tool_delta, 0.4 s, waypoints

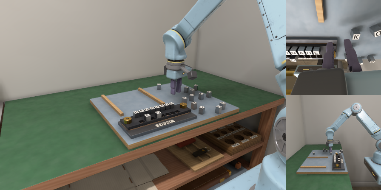R 120 277 735, 0 100 0, 74 0 68, 21. Camera 363, 0 37 93, 100 0 0

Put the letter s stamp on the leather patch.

R531651512499500478500
